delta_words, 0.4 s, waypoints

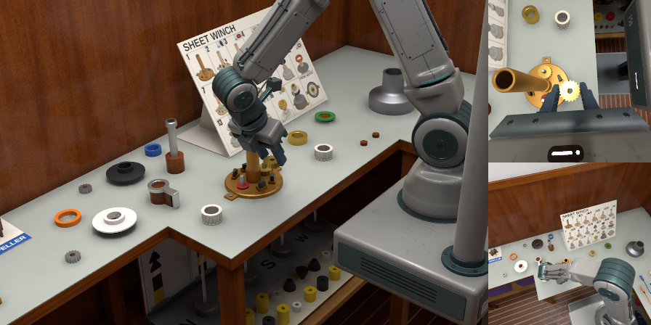R 30 705 1283, 31 87 38, 78 -1 -63, 38. Base. Camera 806, -2 49 87, 100 4 0

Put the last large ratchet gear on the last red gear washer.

R left 68 down 30 away 17 ccw 9 close 8 B500500500
